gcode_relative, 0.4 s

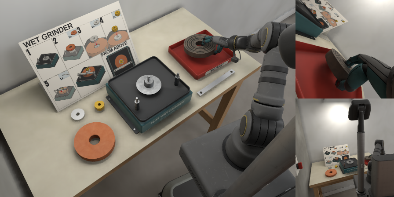R 545 -166 56, 37 21 -90, 78 45 43, 41, tips 13 16 103, 19 70 105, 6 70 105. Base. Camera -126 464 881, 52 -25 -81, -42 -91 2

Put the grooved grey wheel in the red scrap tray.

G91 G1 X-0.8 Y-0.5 Z-19.7 A0.0 B0.0 C0.0 S25.7
